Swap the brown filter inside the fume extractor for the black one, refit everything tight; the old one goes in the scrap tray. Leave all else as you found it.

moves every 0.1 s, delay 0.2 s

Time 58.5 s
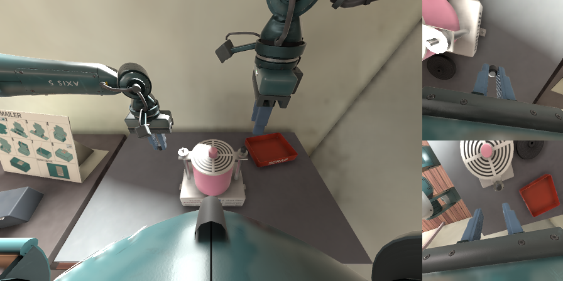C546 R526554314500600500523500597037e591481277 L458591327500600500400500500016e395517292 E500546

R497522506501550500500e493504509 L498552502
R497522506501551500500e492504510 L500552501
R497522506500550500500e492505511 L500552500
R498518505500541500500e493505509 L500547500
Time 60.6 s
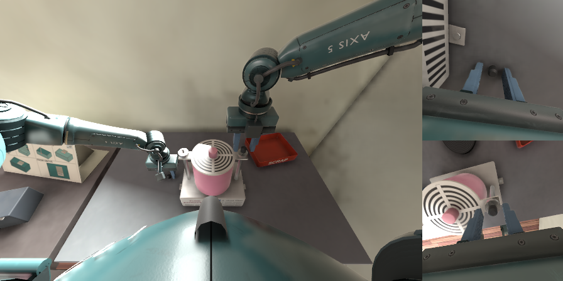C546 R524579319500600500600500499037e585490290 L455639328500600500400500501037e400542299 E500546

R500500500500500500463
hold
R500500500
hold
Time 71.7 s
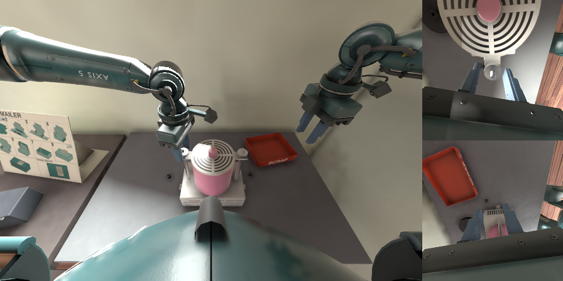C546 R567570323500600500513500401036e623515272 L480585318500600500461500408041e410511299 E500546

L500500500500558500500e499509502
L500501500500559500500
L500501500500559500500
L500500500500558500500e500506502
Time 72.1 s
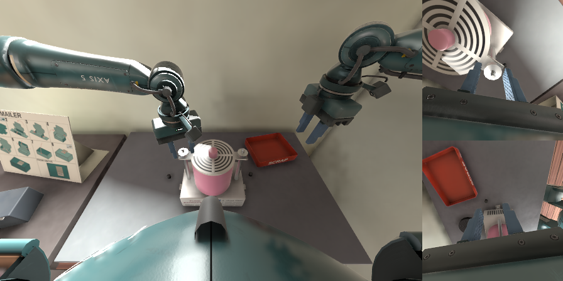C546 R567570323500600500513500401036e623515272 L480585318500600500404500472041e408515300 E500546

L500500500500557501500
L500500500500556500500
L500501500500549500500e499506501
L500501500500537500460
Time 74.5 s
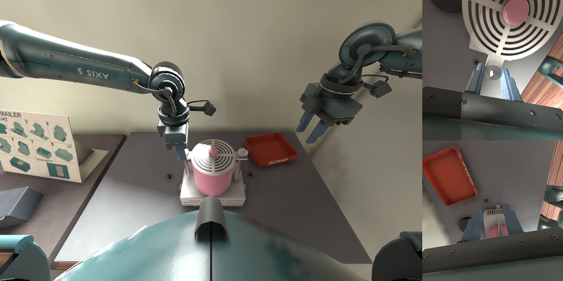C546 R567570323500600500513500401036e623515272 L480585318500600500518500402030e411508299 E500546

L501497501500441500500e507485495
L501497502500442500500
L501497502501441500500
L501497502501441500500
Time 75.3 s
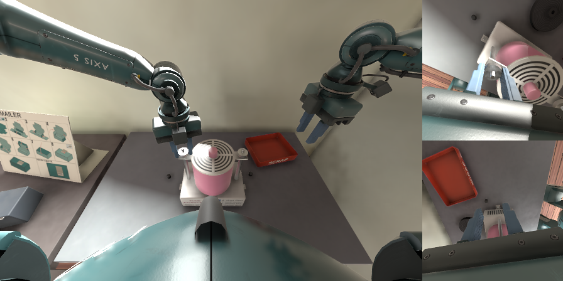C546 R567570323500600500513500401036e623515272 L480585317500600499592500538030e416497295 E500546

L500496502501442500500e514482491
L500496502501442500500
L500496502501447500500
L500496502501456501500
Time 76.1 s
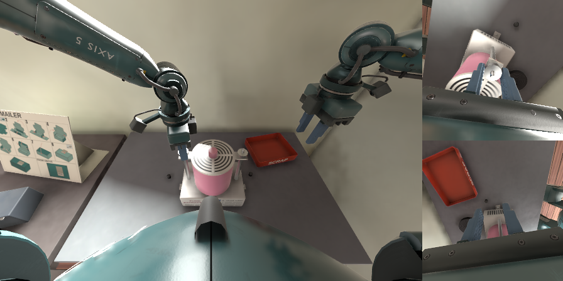C546 R567570323500600500513500401036e623515272 L480585317500600500476500597030e427485289 E500546

L500496501500501500511
hold
L500496501
hold
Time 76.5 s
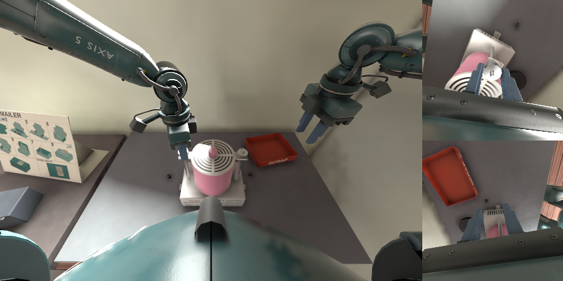C546 R567570323500600500513500401036e623515272 L480585318500600500476500597036e427485289 E500546

L499501500500503500500
L499501499500518500500
L500501499500536500500
L500500500500549500500
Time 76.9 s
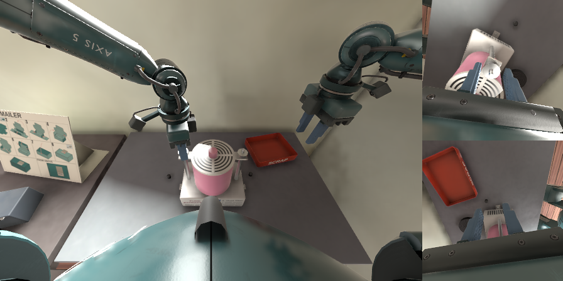C546 R567570323500600500513500401036e623515272 L480584318500600500481500598041e427485289 E500546

L500500500500555501500
L500501500500558501500
L500501500500559500500
L500500500500558500500
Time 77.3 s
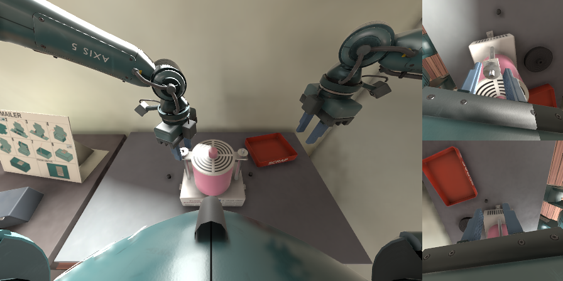C546 R567570323500600500513500401036e623515272 L480584318500600500554500584041e421491292 E500546

L500500499500558500500e491513505
L500501499500558500500
L500501500500558500500
L500500500500559500500
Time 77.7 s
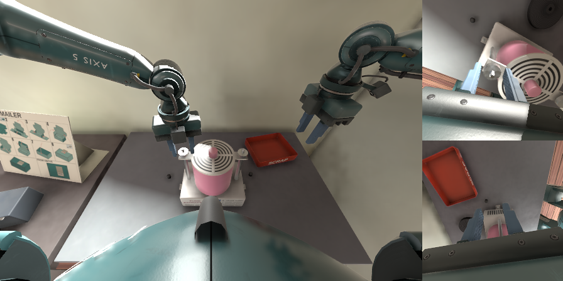C546 R567570323500600500513500401036e623515272 L480584318500600500599500512041e416498295 E500546

L500500500500559500500e495511504
L500501500500558501500
L500501500500558501500
L500500500499558500500
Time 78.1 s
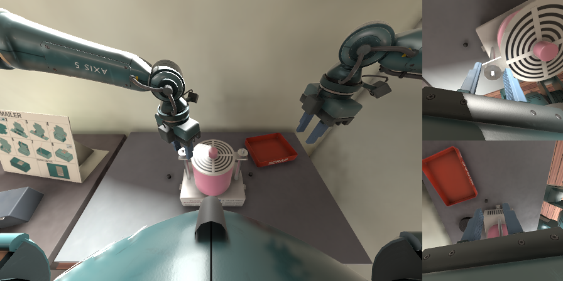C546 R567570323500600500513500401036e623515272 L480585318500600500571500430041e412504297 E500546

L500500500499559500500e495509502
L500500500500558500500
L500500500500558500500
L500501500500558500500e496509502
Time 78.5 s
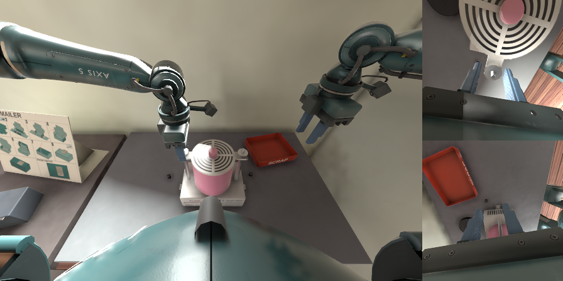C546 R567570323500600500513500401036e623515272 L480585318500600500490500401041e410509299 E500546

L500501500500558500500
L500500500500559500500
L500500500499559500500e498508502
L500501500499558500500
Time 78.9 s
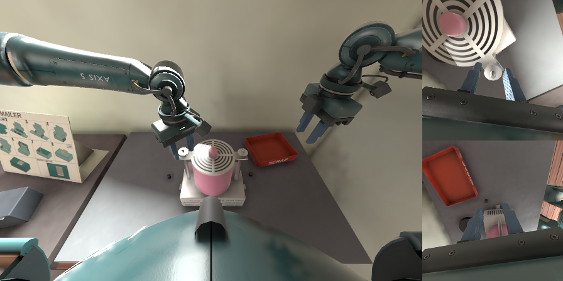C546 R567570323500600500513500401036e623515272 L480585318500600500417500445041e409513300 E500546

L500501500500559500500
L500500500500558500500e498506501
L500500500500558500500
L500500500500552500500
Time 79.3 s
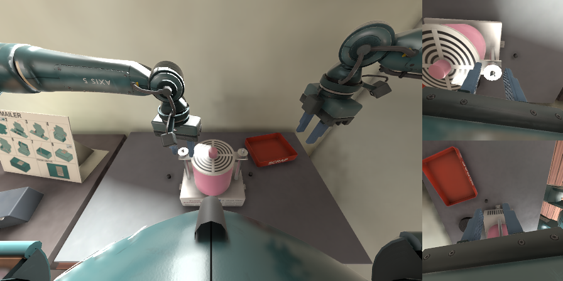C546 R567570323500600500513500401036e623515272 L480585318500600500405500531041e408518301 E500546

L500501500500543500460
L500500500500525500500
hold
L500500500500501500500
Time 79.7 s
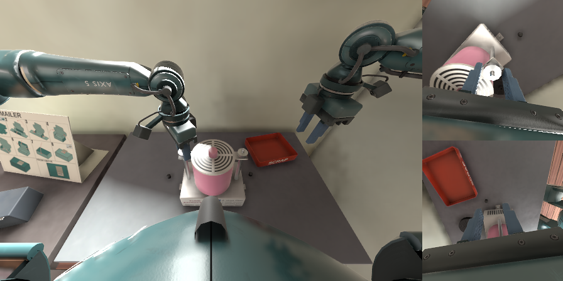C546 R567570323500600500513500401036e623515272 L480585318500600500448500585034e407521302 E500546

L500500501500497500500e500495499
L500500501500481500500
L500499501501463500500
L500499501501450500500
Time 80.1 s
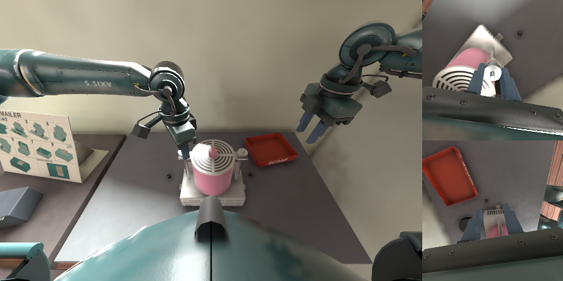C546 R567570323500600500513500401036e623515272 L480585318500600500446500584028e407520302 E500546

L500499501500445500500e502491498
L500499501500443500500
L500499501500442501500
L500499501500441501500
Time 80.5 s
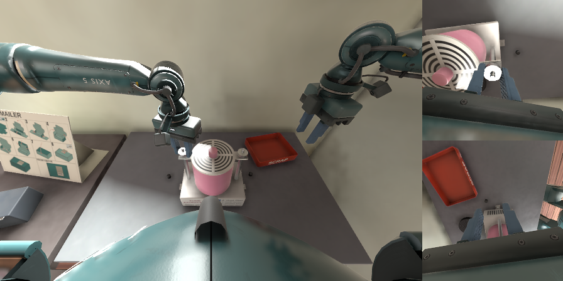C546 R567570323500600500513500401036e623515272 L480585318500600500403501524028e408518301 E500546

L500498501501442500500e503489498
L500498501501441500500
L500498501500442501500
L500498501500441500500e504488497
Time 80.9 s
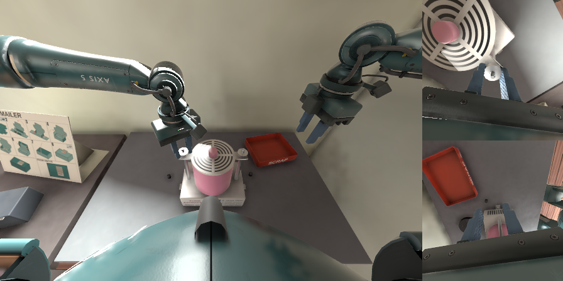C546 R567570323500600500513500401036e623515272 L480585318500600500420500440028e408515300 E500546

L500498501500442500500
L500498501500441501500
L500497501501441500500e505487496
L500497501501442500500
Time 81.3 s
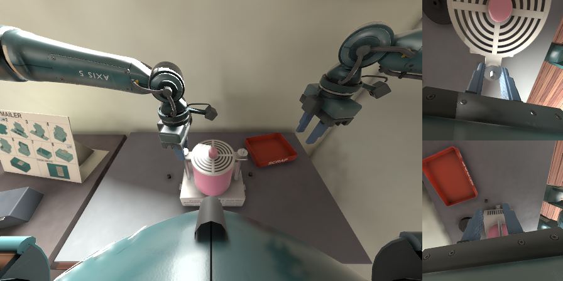C546 R567570323500600500513500401036e623515272 L480585318500600500497500400028e410510299 E500546

L500497501500441500500
L500497501500441500500e507485495
L500497501501441501500
L500497501501442500500
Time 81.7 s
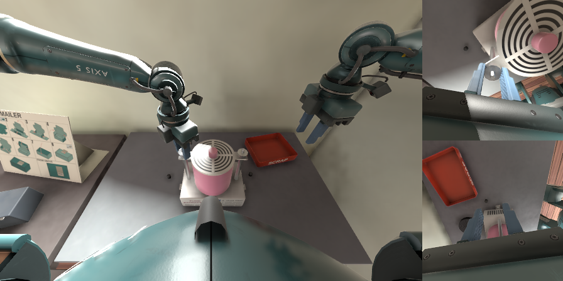C546 R567570323500600500513500401036e623515272 L480585318500600500576499435028e411506298 E500546

L500497501500442500500
L500496501500441500500e510483493
L500496501501441500500
L500496501501442501500
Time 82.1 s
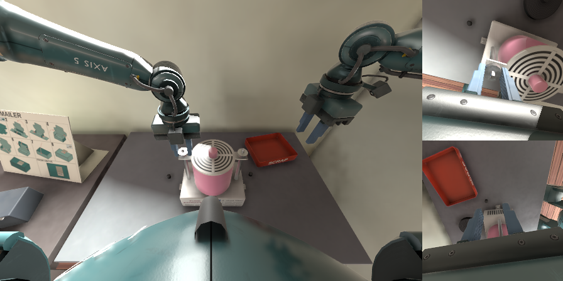C546 R567570323500600500513500401036e623515272 L480585317500600499598500518028e414500296 E500546

L500496501500442500500
L500496501501442500500
L500496501501443501500
L500499501500448500500e517483491
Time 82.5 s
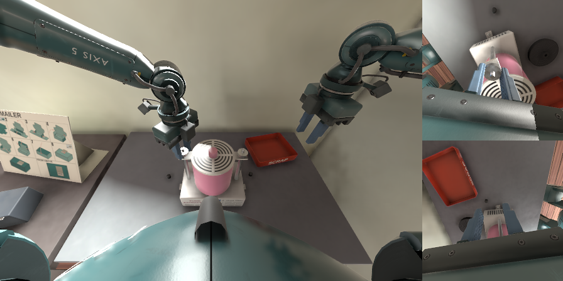C546 R567570323500600500513500401036e623515272 L480584318501600500547500588028e419493293 E500546

L500500501500455499500
L500500501500473500500
L500500501500491500500
hold
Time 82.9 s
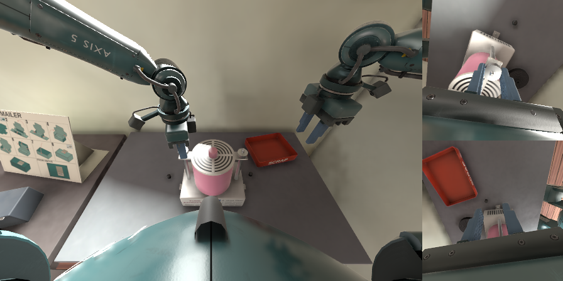C546 R567570323500600500513500401036e623515272 L480584318500600500477500597028e425486289 E500546

hold
R491500499500500500515 L500494501
R479501498 L500488500
R465503497 L500484500
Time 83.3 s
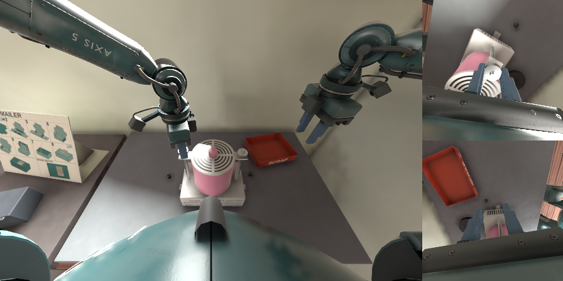C546 R567570323500600500513500401036e623515272 L480584318500600500474500597028e426485289 E500546

R455504496e475484525 L500481500500502500500
R450504496 L496477498500506500500
R448503495 L490476495500513500500
R450503495500500500500 L479490490500526500500
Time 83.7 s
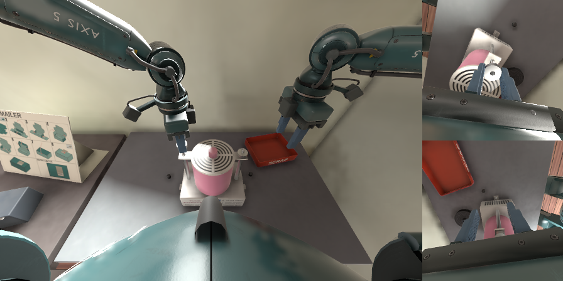C546 R550571321500600500513500401051e615511280 L479576318500600500476500597028e424483286 E500546

R453503496 L471507487500539500500
R463503497 L469522486499546501500e459527503
R476502498 L472531487499549501500e456543510
R489501499 L473535487500552501500e458548508
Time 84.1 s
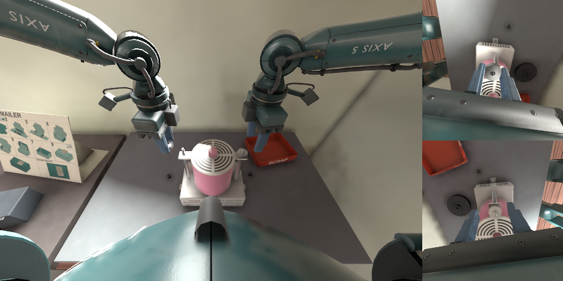C546 R529573319501600500514500401051e600505293 L470574313501600500522500598028e412485282 E500546

L473538488500552500500e463546502
L477543490500544500500e472545502
L483548492500533500500e481543505
L490551496500519501500e490542510
